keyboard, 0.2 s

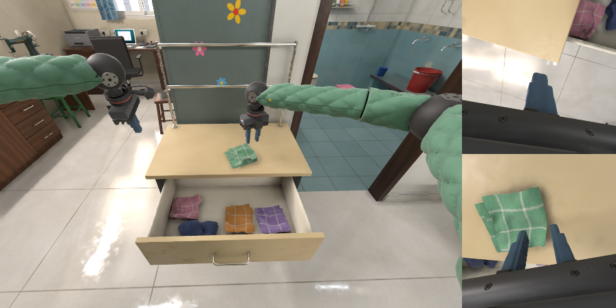R 96 480 684, -1 100 0, 93 1 36, 33. L -325 348 559, -1 97 24, 3 24 -97, 0. Base. Head 0 39. Camera 1361, 0 64 77, 100 0 0

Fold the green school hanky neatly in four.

R> a1 f6 s5 i2 j1
